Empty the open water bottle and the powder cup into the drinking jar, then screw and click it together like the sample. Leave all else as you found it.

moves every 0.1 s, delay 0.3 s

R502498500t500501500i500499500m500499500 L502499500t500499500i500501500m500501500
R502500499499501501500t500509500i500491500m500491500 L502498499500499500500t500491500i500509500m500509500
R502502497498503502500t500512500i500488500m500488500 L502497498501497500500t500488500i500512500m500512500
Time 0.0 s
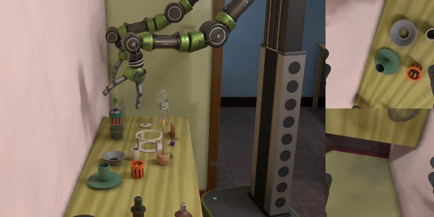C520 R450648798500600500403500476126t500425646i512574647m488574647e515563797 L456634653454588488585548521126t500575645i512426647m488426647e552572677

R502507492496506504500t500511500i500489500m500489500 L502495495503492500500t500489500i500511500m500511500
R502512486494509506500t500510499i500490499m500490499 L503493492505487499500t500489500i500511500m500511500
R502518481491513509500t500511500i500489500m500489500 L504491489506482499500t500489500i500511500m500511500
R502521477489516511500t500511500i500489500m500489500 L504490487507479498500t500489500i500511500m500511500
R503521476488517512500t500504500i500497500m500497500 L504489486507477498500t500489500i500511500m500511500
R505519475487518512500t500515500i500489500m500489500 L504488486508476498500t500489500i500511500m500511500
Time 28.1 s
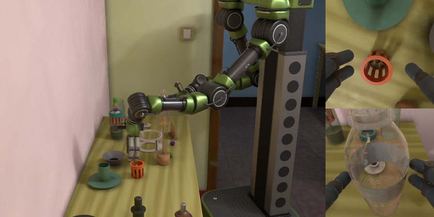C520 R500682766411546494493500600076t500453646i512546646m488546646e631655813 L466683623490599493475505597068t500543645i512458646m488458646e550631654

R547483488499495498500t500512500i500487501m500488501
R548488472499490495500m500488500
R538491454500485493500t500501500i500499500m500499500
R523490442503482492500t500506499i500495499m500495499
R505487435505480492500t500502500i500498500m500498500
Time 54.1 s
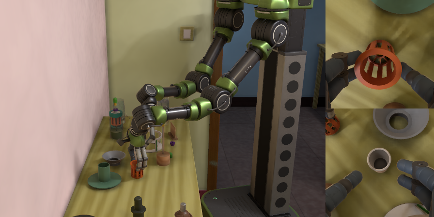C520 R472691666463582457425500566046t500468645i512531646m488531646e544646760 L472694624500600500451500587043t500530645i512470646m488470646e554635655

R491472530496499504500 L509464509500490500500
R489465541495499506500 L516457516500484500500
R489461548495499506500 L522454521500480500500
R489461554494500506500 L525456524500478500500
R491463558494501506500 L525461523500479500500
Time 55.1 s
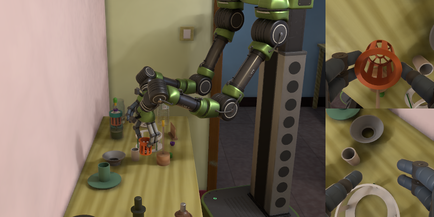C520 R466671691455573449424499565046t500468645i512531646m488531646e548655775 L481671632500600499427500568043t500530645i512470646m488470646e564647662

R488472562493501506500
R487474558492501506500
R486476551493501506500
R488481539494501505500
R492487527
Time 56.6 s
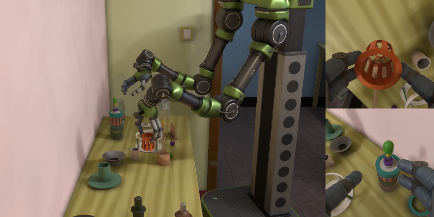C520 R457652733443556439427500568046t500468645i512531646m488531646e552659794 L482668635500600500424500564043t500530645i512470646m488470646e563648664

B501500433
B500499431
B501499435
B501500442
B500500454
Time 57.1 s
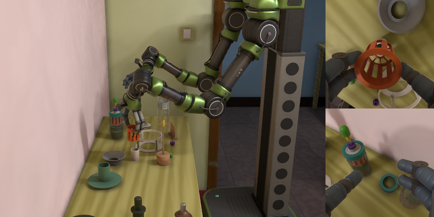C520 R456652762433556450440500580046t500468645i512531646m488531646e560659804 L464668661500600500436500577043t500530645i512470646m488470646e549648675

B500500470
R501499499 B500500488
hold
hold
R501499500 L504496503 B500500499
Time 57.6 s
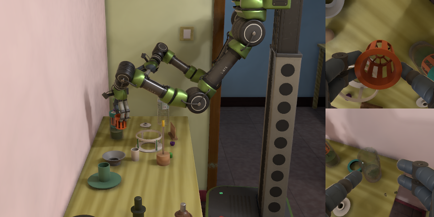C520 R461652793425556464456500590046t500468645i512531646m488531646e571659815 L449668693500600500452501588043t500530645i512470646m488470646e536648690

L509492509
L517485519
L523479527
L525474538500499500500
L523471548
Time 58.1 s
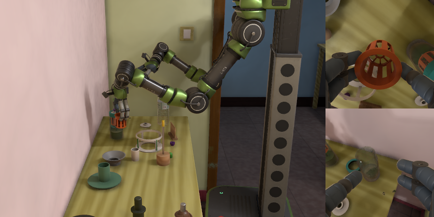C520 R461652794425556464457500590046t500468645i512531646m488531646e572659815 L450668694500600500452500588043t500530645i512470646m488470646e536648690

L516472557500498500500
L507475562500498500500
L498479564
L491484565501498500500
L486488565501497500500
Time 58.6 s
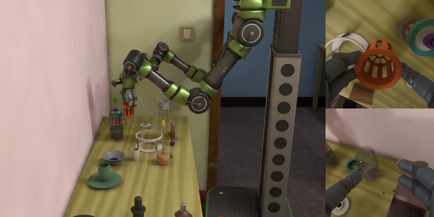C520 R462652794425556464457500590046t500468645i512531646m488531646e572659815 L458658710500600499452500587043t500530645i512470646m488470646e539650697

L481492565501497500500
L478496564500497500500
L476500563
L475505562500498501500
L474508561501498501500
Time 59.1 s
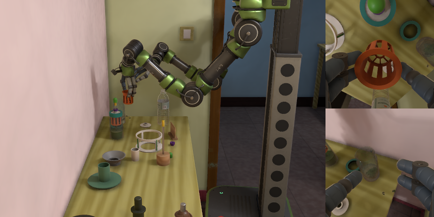C520 R461652794425556464457500590046t500468645i512531646m488531646e572659815 L454652736500600500448500586043t500530645i512470646m488470646e533646709

L475511556501497501500
L478512550
L483511538
L489508526
L494504514
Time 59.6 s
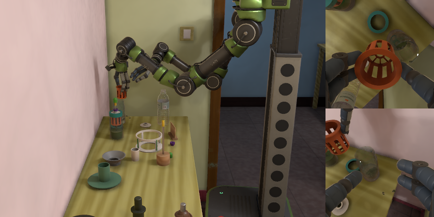C520 R462652794425556464457500590046t500468645i512531646m488531646e572659815 L444654761501600500446501584043t500530645i512470646m488470646e526637721

hold
hold
hold
hold
hold
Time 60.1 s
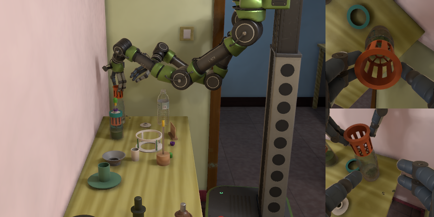C520 R462652794425556464457500590046t500468645i512531646m488531646e572659815 L439657772501600500445500583043t500530645i512470646m488470646e524632726

hold
L500499498
hold
L500500498
hold
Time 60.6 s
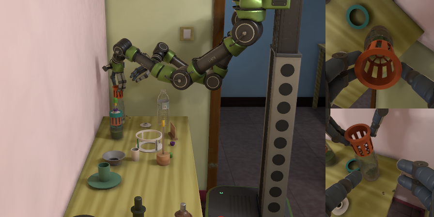C520 R462652794425556464457500590046t500468645i512531646m488531646e572659815 L439657772500600500445500583043t500530645i512470646m488470646e524632726

hold
L501499499
hold
L501501500499499500500
L502504500498499499500
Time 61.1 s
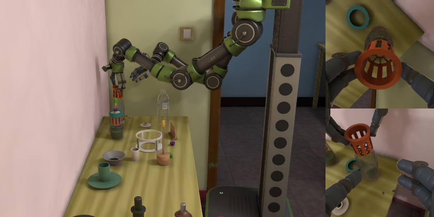C520 R462652794425556464457500590046t500468645i512531646m488531646e572659815 L439658772500600500445500583043t500530645i512470646m488470646e524632726

L502509501497500498500
L502513500497500497500
L501516500
L501519500
L501522500
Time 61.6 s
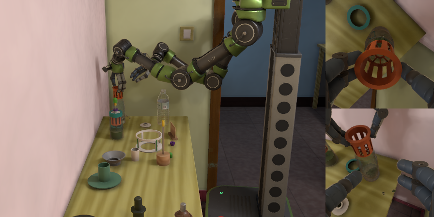C520 R462652794425556464457500590046t500468645i512531646m488531646e572659815 L439659772501600499444502583043t500530645i512470646m488470646e524632727

L502524499
L502522499
L501517499
L501511500
hold
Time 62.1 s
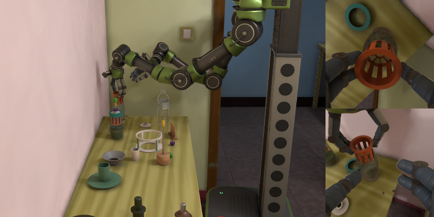C520 R462652794425556464457500590046t500468645i512531646m488531646e572659815 L439668772503600497444505583043t500530645i512470646m488470646e525633726

hold
L501500499
hold
hold
L501501499t500495499i500505499m500505499
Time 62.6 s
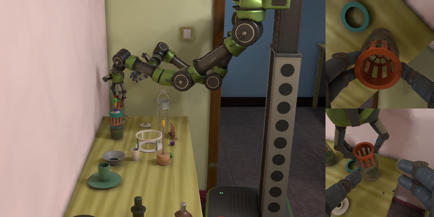C520 R462652794425556464457500590046t500468645i512531646m488531646e572659815 L439672772503600497444504583043t500530645i512470646m488470646e525634726

Lt500499500i500501500m500501500
L501502499t500502500i500498500m500498500
L501503499t500501500i500499500m500499500
L501504499t500501500i500498500m500498500
L501504499i500499500m500499500
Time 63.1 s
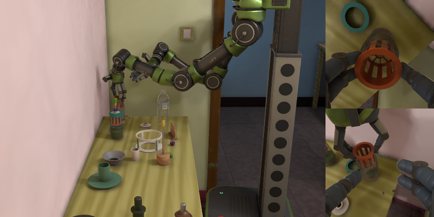C520 R462652794425556464457500590046t500468645i512531646m488531646e572659815 L439672772503600497444504583044t500531645i512470646m488469646e525634726

L501505499t500510500i500490500m500490500
L501505499t500512500i500488500m500488500
Lt500511500i500488500m500488500
Lt500504500i500496500m500496500
Lt500500501i500501500m500501500
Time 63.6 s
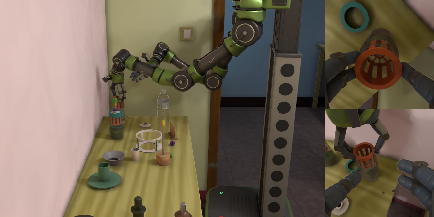C520 R462652794425556464457500590046t500468645i512531646m488531646e572659815 L439672772503600497444504583051t500534645i512467646m488466646e525634726

hold
hold
Lt500499500
L501496500
L501490500
